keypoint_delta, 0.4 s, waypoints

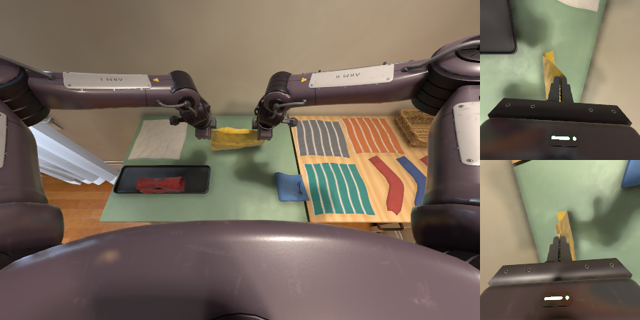R 87 522 436, -2 91 42, -1 42 -91, 2. L -131 523 440, 0 90 43, 0 -43 90, 2. Base. Head 0 60. Camera 1509, 0 87 49, 100 0 0

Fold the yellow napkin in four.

R538500482505502496505498504 L540500480 B500500500 E500499
